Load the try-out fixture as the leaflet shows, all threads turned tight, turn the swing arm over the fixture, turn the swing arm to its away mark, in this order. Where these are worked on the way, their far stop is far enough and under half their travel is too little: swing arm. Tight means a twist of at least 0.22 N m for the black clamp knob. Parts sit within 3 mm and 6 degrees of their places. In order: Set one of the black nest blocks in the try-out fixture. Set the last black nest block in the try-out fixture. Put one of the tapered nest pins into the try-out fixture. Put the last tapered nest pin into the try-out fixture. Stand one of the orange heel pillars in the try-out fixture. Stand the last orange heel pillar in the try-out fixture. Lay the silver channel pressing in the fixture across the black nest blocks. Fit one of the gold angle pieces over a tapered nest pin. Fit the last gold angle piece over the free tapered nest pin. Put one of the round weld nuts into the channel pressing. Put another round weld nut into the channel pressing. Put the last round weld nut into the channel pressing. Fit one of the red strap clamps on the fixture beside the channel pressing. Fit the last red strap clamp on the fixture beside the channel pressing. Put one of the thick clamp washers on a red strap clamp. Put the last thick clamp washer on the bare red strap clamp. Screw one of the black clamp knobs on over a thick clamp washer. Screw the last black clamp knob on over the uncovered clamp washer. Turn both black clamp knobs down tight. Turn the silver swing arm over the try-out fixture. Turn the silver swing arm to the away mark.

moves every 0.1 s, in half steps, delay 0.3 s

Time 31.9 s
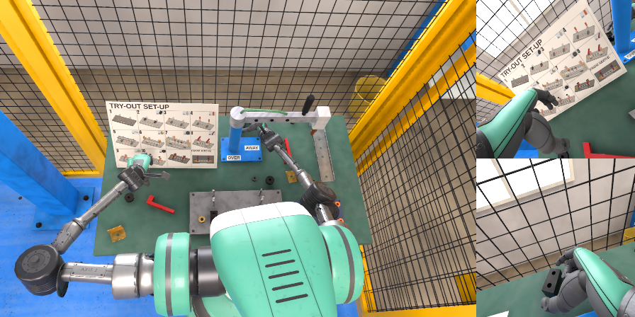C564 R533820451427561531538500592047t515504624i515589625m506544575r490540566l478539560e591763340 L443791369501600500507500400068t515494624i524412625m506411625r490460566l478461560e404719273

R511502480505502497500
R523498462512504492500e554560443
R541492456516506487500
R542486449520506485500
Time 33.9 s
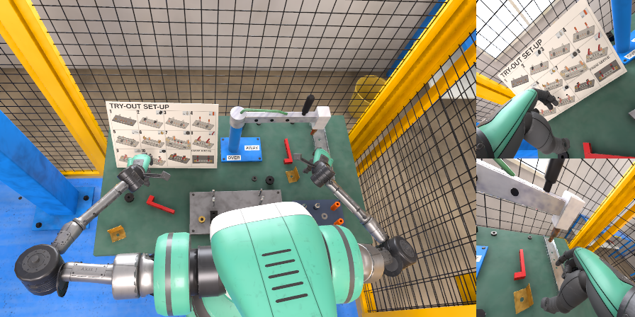C564 R600792386493599511545493589048t515504624i515589625m506544575r490540566l478539560e650756295 L443791369501600500507500400068t515494624i524412625m506411625r490460566l478461560e404719273

hold
hold
hold
B500504505
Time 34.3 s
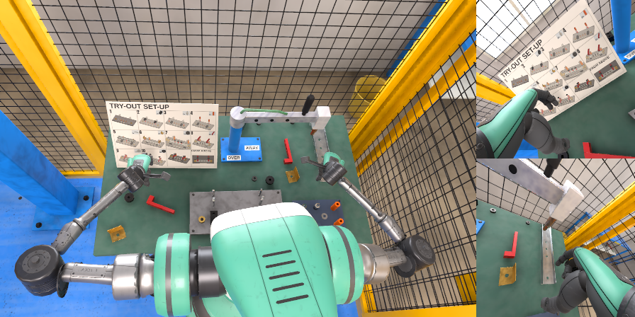C564 R606790381499600501539500592048t515504624i515589625m506544575r490540566l478539560e654748293 L443791369501600500507500400068t515494624i524412625m506411625r490460566l478461560e404719273

B499513517
B498524530
B497533541
B496540550
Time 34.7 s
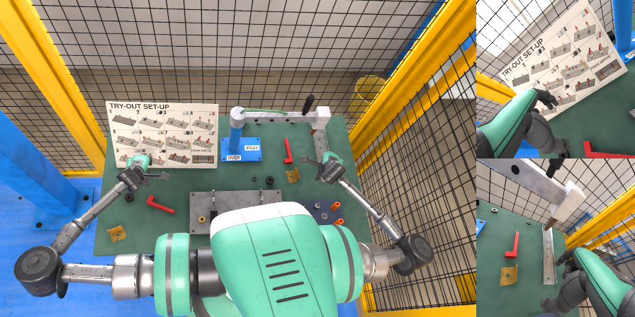C564 R602791382499600500537500593048t515504624i515589625m506544575r490540566l478539560e651748296 L440790366500600500510500400068t515494624i524412625m506411625r490460566l478461560e402719269

B495545557
R500500497 B494547559
B494545558
B495541553
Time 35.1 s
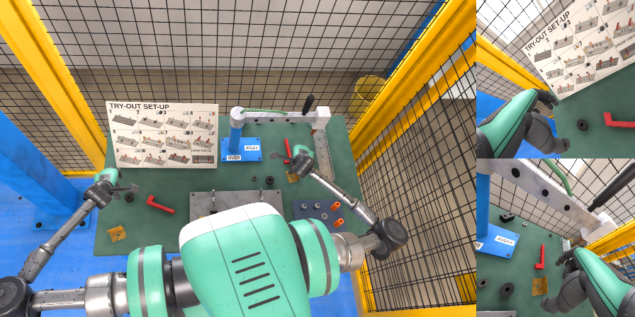C564 R573790387499600500525500597048t515504624i515589625m506544575r490540566l478539560e637748306 L414791352501600500522500402068t515494624i524412625m506411625r490460566l478461560e391719254

B496535545
B498527534
B499517521
hold
